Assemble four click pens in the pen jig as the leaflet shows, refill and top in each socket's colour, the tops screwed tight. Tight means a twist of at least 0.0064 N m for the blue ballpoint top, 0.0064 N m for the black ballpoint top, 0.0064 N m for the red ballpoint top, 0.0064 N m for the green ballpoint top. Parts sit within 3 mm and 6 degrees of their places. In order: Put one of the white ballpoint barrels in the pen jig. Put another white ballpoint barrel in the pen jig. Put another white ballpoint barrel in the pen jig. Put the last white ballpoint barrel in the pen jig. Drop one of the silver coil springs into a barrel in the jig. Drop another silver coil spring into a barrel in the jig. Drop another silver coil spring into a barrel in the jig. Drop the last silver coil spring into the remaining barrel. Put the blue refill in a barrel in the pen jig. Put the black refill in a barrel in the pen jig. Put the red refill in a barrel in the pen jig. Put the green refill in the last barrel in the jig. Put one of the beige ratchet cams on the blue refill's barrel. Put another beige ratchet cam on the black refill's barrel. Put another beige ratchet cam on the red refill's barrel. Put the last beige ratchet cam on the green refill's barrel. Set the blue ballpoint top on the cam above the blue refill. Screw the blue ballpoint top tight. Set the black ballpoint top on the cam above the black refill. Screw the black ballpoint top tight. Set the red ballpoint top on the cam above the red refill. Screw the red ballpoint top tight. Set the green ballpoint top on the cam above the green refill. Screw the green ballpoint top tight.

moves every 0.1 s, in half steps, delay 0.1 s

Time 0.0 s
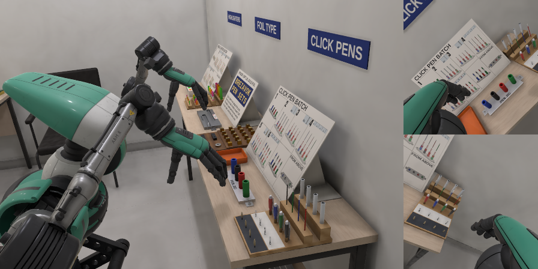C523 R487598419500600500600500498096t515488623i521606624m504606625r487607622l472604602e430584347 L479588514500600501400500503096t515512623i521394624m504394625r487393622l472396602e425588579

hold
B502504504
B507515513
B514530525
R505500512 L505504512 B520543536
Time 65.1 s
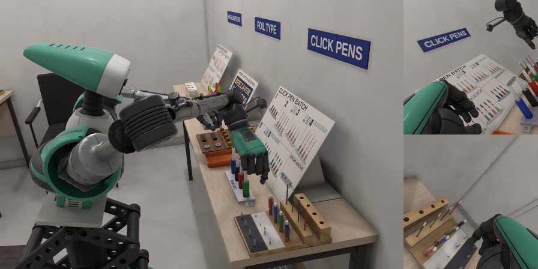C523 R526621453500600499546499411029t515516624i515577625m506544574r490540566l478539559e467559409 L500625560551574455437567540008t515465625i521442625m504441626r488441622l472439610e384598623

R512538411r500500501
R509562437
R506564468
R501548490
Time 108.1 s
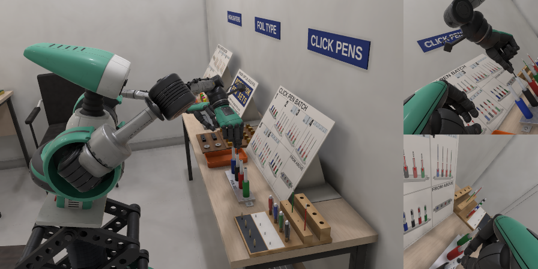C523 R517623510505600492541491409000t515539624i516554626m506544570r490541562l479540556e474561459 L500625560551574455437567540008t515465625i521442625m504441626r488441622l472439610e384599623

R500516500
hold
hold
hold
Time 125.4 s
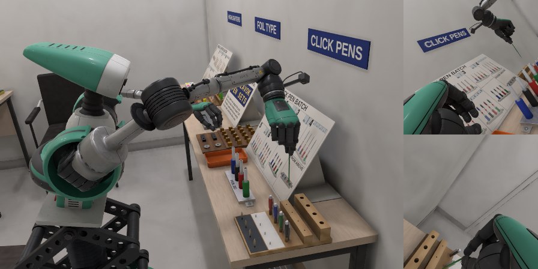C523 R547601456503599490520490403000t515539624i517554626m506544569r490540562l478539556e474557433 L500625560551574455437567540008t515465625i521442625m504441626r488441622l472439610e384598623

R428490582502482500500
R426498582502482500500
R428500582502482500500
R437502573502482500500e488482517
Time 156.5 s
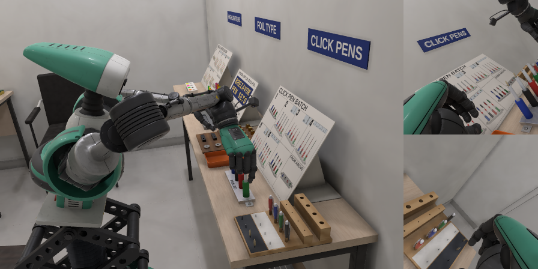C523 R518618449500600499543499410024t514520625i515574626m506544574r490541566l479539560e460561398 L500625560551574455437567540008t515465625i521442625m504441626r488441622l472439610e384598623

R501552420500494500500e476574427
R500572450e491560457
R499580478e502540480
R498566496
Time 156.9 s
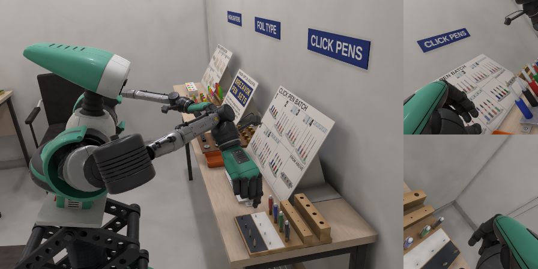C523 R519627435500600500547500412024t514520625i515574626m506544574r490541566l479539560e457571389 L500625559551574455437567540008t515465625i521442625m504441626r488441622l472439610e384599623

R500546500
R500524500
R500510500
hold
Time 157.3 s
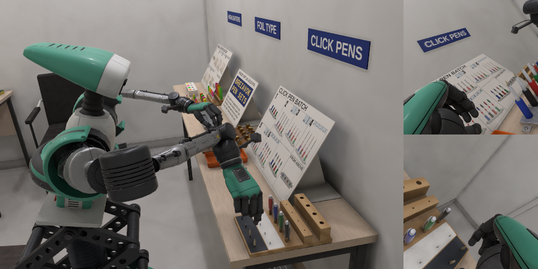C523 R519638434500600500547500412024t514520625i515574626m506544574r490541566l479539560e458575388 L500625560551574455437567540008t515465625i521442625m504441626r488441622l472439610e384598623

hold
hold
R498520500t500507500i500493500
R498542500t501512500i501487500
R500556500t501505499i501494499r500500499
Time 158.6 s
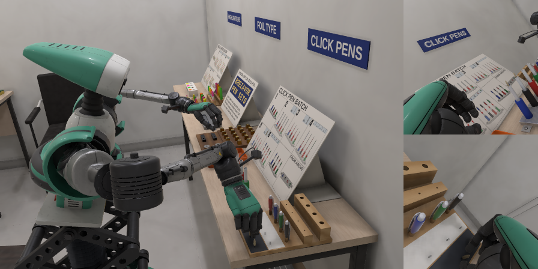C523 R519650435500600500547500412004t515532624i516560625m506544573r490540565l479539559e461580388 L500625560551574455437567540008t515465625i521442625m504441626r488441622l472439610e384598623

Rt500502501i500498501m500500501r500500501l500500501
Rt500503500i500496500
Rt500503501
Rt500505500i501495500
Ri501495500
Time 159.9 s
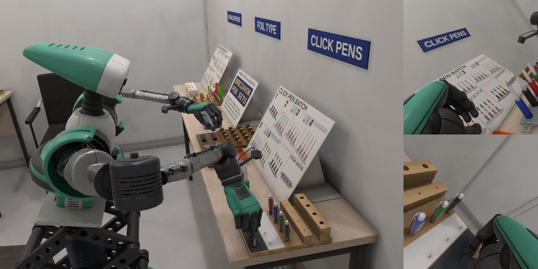C523 R519650435500600500547500412000t515539624i517554626m506544571r490540563l479539557e461580388 L500625560551574455437567540008t515465625i521442625m504441626r488441622l472439610e384598623

R500488500m500500497r500500497l500500498
R498472500500504498500
R498452500500508498500i501492497m500500497r500501498l500501498
R500428502500510500500
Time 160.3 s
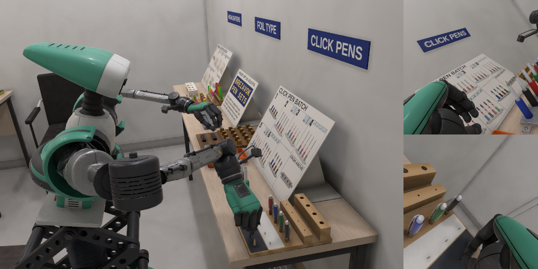C523 R519648435500600500546500411000t515539624i517553626m506544567r490540560l479539554e461580388 L500625560551574455437567540008t515465625i521442625m504441626r488441622l472439610e384598623

R501408506498514502500e500466514
R501400524498516500500m500501499r500501499l500501499e511456529
R500406548498518500500e523450547
R501432579498520500500e540448573
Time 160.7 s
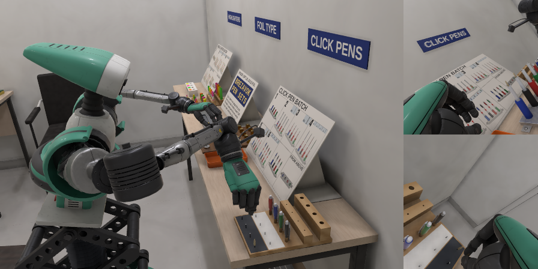C523 R519629438501600499536499407000t515539624i516554626m506545565r490541558l478541553e462571393 L500625560551574455437567540008t515465625i521442625m504441626r488441622l472439610e384599623

R502462601496522502500e549442600
R503484613496520502500e547442620
R503494615498518500500e536452621
R501498615500516498500e528464620
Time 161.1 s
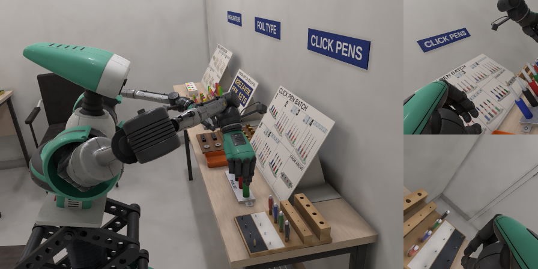C523 R519622458500600496523496403000t515539624i516554626m506545565r490542558l478541552e471560415 L500626560551574455437567540008t515465625i521442625m504441626r488441622l472439610e384599623

R503498615500516498500e522476621
R503498615500516500500e514482624
R501502611500514500500e508494622
R501500599500514498500e504504605
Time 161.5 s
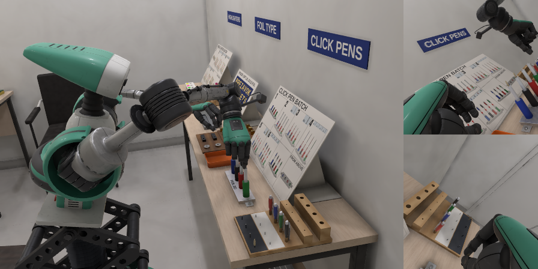C523 R519622478500600496512496401000t515539624i516554626m506545565r490542558l478541552e474557434 L500626560551574455437567540008t515465625i521442625m504441626r488441622l472439610e384599623

R501504581500512500500
R502510557500508500500
R502516534
R500514516
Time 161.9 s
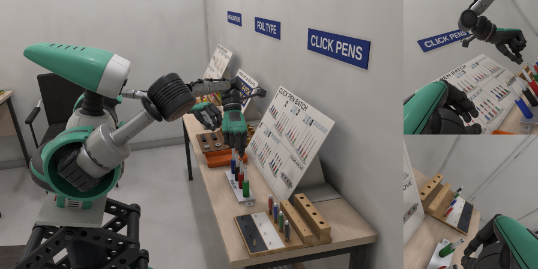C523 R519623495499600495504495400000t515539624i516554626m506545565r490542558l478541552e475560453 L500625560551574455437567540008t515465625i521442625m504441626r488441622l472439610e384599623

hold
hold
hold
hold
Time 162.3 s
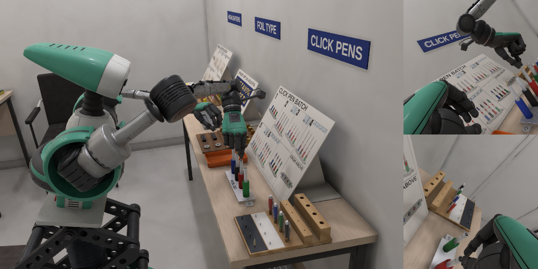C523 R519624497500600495504495400000t515539624i516554626m506545565r490542558l478541552e475561455 L500625560551574455437567540008t515465625i521442625m504441626r488441622l472439610e384599623

R500500500
R500504500496500500500
R500506502492500499500
R500508502
R500508502
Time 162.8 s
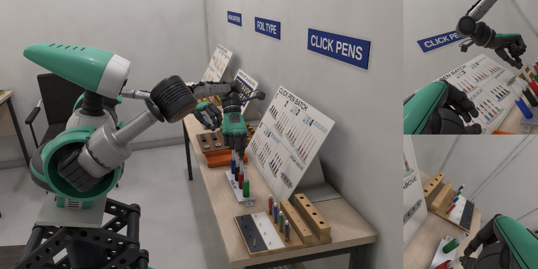C523 R519625497500600492504492400000t515539624i516554626m506545565r490542558l478541552e476562456 L500625560551574455437567540008t515465625i521442625m504441626r488441622l472439610e384599623

R498508500
R498506498
hold
R500502500
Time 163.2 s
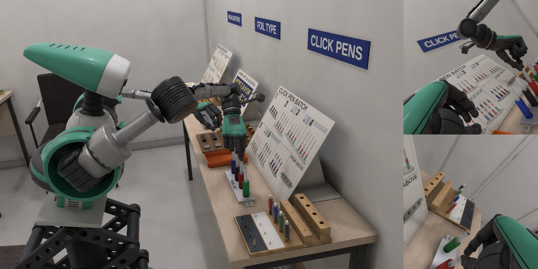C523 R519627497500600492504492400000t515539624i516554626m506545565r490542558l478541552e476563457 L500625560551574455437567540008t515465625i521442625m504441626r488441622l472439610e384599623

hold
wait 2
Rt501504499i501496499
R500500500t500499500i500499500
Ri500501500
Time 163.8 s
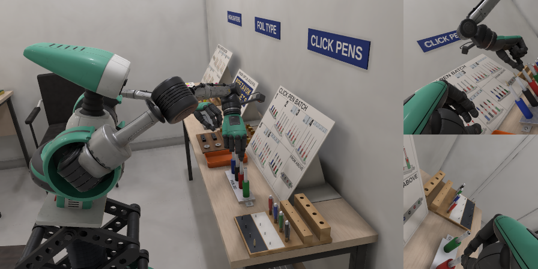C523 R519627498500600492504492400000t515539624i516554626m506545565r490542558l478541552e476563457 L500625560551574455437567540008t515465625i521442625m504441626r488441622l472439610e384599623

Rt500498500i500501500
Rt500498500i500502500
R500498500t500498500i499503500
R498480498t500492500i499509500m500500502r500500502l500499502
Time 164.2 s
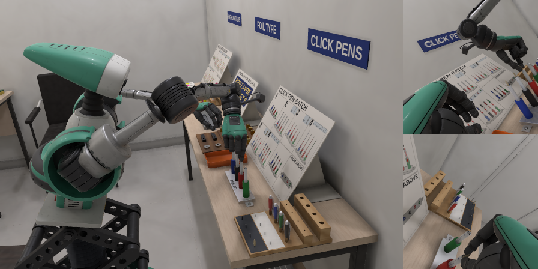C523 R519627498500600492504492400000t515536625i516555626m506545565r490542558l478541552e476563457 L500625560551574455437567540008t515465625i521442625m504441626r488441622l472439610e384599623

R498462496t500487500i499514500m500501504r500498503l501498503
R500454482t500486500i499516500m500499506r500499506l501498505
R500460466500498500500m500500504l500499504e488472468
R500474450502492500500l500500503e490470450
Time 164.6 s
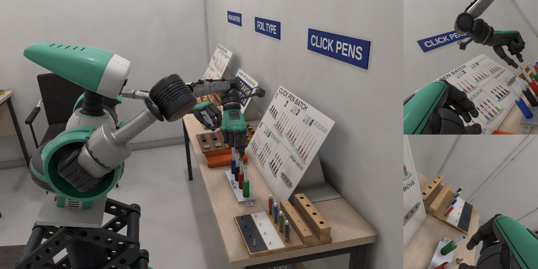C523 R519621496500600492504492400017t515525625i515568626m506545569r490540561l479539555e475560455 L500625560551574455437567540008t515465625i521442625m504441626r488441622l472439610e384599623

R499488437502486500500m500500502r500500502e489472434
R499496417502484500500r500500502l500500502e490478412
R501500402502482502500e483480399
R502500392504482502500m500500502e476486391
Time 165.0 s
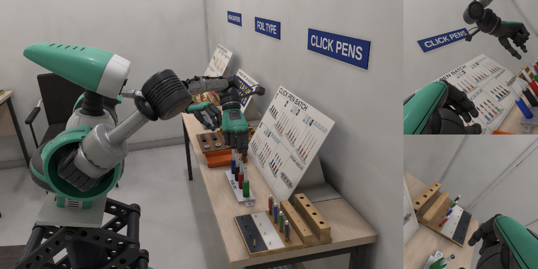C523 R519618484501600493512493401024t515520625i515574626m506544572r490540565l479539559e473555442 L500625560551574455437567540008t515465625i521442625m504441626r488441622l472439610e384599623

R501500389504480500500e470492390
R499500389504480500500e464500389
R499498389502480502500m500499501e460510391
R499500389502482502500e463534387
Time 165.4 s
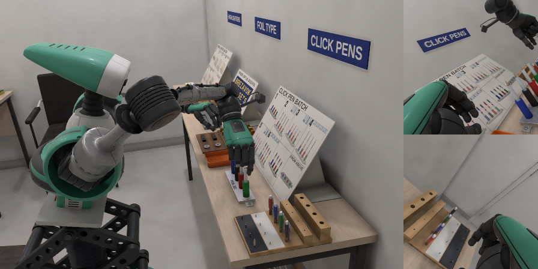C523 R520618462501600496526496403024t515520625i515574626m506544574r490540566l478539560e467553419 L500625560551574455437567540008t515465625i521442625m504441626r488441622l472439610e384599623

R500500391502480500500e463554385
R502502398504478500500e461570389
R501506405504476500500e457578400
R500528415502484502500e461574421
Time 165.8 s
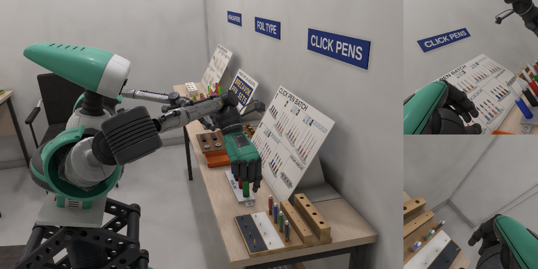C523 R520618438500600499542499409024t515520625i515574626m507543574r490540566l478539560e457567391 L500625560551574455437567540008t515465625i521442625m504441626r488441622l472439610e384599623

R500548428500492500500e468568442
R500570452e484554466
R499580476
R499570492
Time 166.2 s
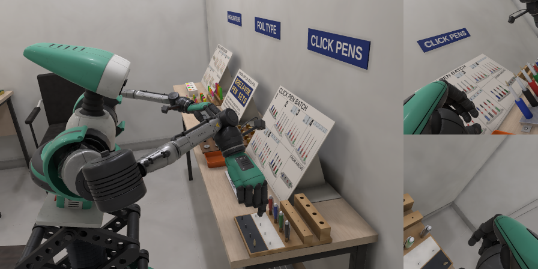C523 R520627426500600500547500412024t515520625i515574626m507543574r490540566l478539560e452577383 L500625560551574455437567540008t515465625i521442625m504441626r488441622l472439610e384599623

R500550498
R500526500
hold
hold
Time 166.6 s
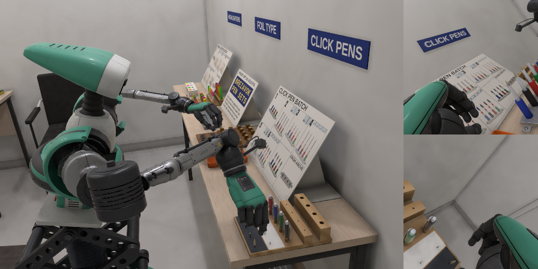C523 R520638425500600500547500412024t515520625i515574626m507543574r490540566l478539560e453580382 L500625560551574455437567540008t515465625i521442625m504441626r488441622l472439610e384599623

hold
hold
R500520500t500503500i500495500
R500542502t500509500i500489500
R500556500t500504500i500494500
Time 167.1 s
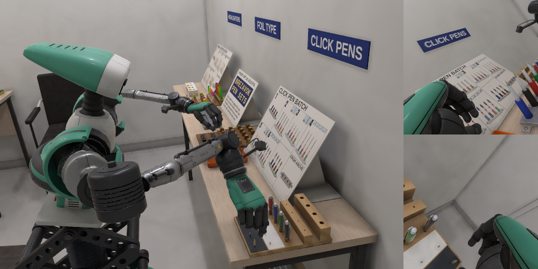C523 R520641425500600500547500412021t515522625i515572626m507543574r490540566l478539560e453581382 L500625560551574455437567540008t515465625i521442625m504441626r488441622l472439610e384599623

R500552500t501507499i501492498m500500499r500500499l501500499
R500538500t500502500i500495499m499500500r499500500l501500500e508518501
R500522500t500504500i500496500
Rt500503500m500500501r500500501
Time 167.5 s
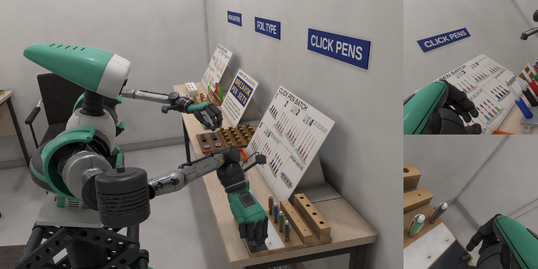C523 R521650425500600500547500412010t515528624i515562625m506543574r490540566l479539559e455584383 L500625560551574455437567540008t515465625i521442625m504441626r488441622l472439610e384599623

Rt500501500i500499500
Rt500506498i501494498m500500498r500500499l500500499
Rt500501500i500499500m500501500r500500499l500501500
Rt500504499i500496499m500500499r500500499l500500499
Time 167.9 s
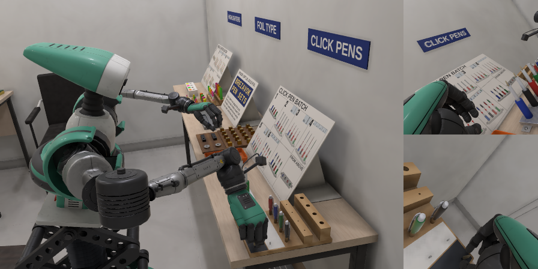C523 R521650425500600500547500412003t515533624i516559625m506543573r490540566l479539559e455585382 L500625560551574455437567540008t515465625i521442625m504441626r488441622l472439610e384599623

Rt500504499i500496499m500500497r500500497l500500497
R498498500t500500501i500502501m500500501r500500501l500500501
Rl500500501
Ri499505501m500500502r500500502
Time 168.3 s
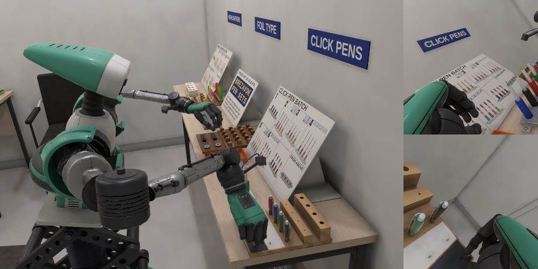C523 R520650425500600500547500412002t515534624i516558625m506543573r490540565l479539559e455585382 L500625560551574455437567540008t515465625i521442625m504441626r488441622l472439610e384599623

R500500500t500499500
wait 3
Rt500503500i500498500
Rt500505500i501495500
hold
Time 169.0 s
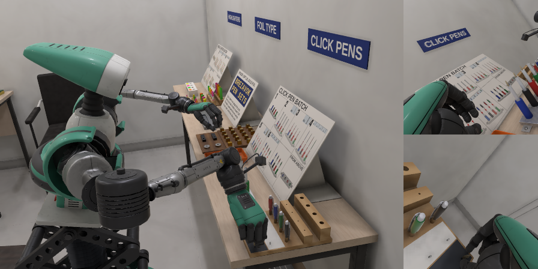C523 R520650425500600500547500412002t515535624i516559626m506544574r490540566l478539559e455585382 L500625560551574455437567540008t515465625i521442625m504441626r488441622l472439610e384599623

Rt500504500i501495500
Rt500504500i500495500
Rt500504500i500495500
Rt500501499i500498499
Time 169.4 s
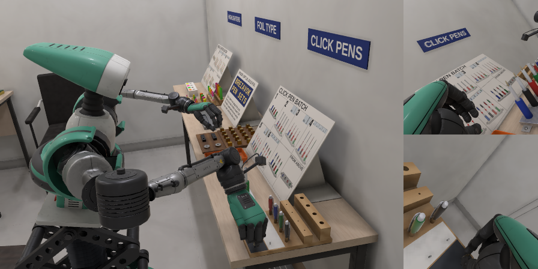C523 R520650425500600500547500412000t515538625i516555626m506544574r490540566l478539559e455585382 L500625560551574455437567540008t515465625i521442625m504441626r488441622l472439610e384599623

Rt500505498i501494497m500500499r500500499l501500499
Rt501507497i502493497m500500497r500500497l501500497
Rt501508498i501493498
Rm500500497r500500497
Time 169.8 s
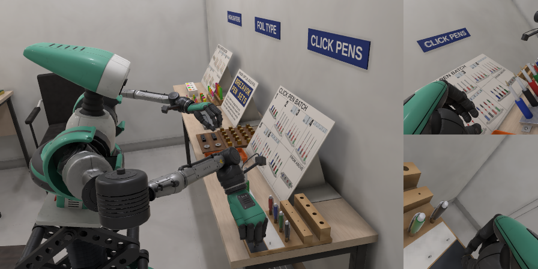C523 R520650425500600500547500412000t515539624i517554625m506544572r490540563l479539557e455585382 L500625560551574455437567540008t515465625i521442625m504441626r488441622l472439610e384599623

Rm500500497r500500497l500500498
Rm500500497l500500498
Rm500500497r500500497l500501498
R500498500
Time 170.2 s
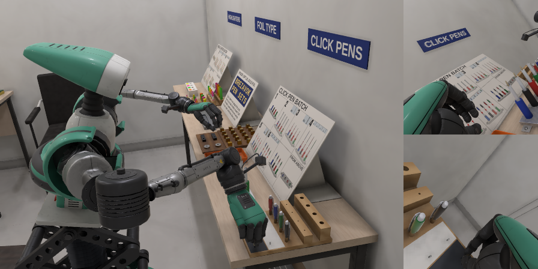C523 R520650425500600500547500412000t515539624i516554626m506544568r490540561l479539555e455585382 L500625560551574455437567540008t515465625i521442625m504441626r488441622l472439610e384599623

R500494500m500500497r500501498l500501498
R500484500500502500500
R498468500500506500500
R498448500498510500500m500501499r499501499l500501499
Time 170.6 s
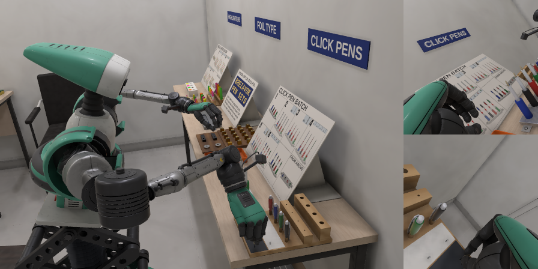C523 R520648425500600500546500411000t515539624i516554626m506544565r490541559l478540553e455584382 L500625560551574455437567540008t515465625i521442625m504441626r488441622l472439610e384599623

R500426502498514500500
R501412510498518502500
R501404522498520502500e519456528
R501414542498522500500e531450544
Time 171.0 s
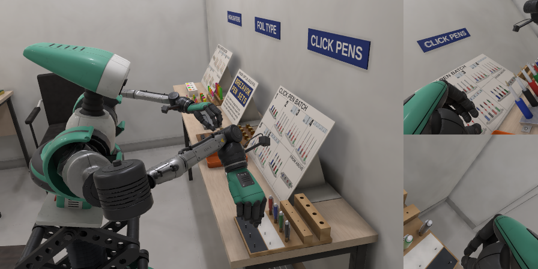C523 R520631427500600499535499406000t515539624i516554626m506545565r490542558l478541552e457578386 L500625560551574455437567540008t515465625i521442625m504441626r488441622l472439610e384599623

R502436567498526500500e543440565
R504464587498526500500e551438584
R505484599498526500500e549438598
R504494605498524500500e547452602
